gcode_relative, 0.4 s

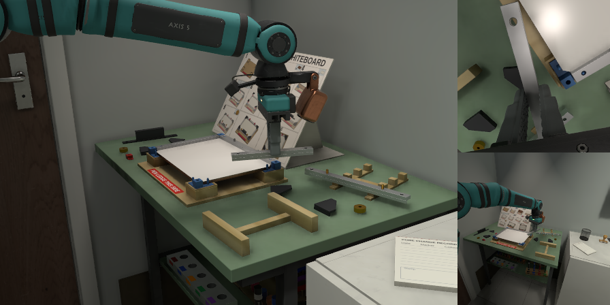R 738 -244 896, 0 0 -100, 45 89 0, 14. Base. Camera 58 -1116 1258, 52 80 -32, 83 -56 -5

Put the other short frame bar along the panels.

G91 G1 X-40.1 Y30.7 Z-11.8 A-0.2 B-0.1 C13.6 S0.5
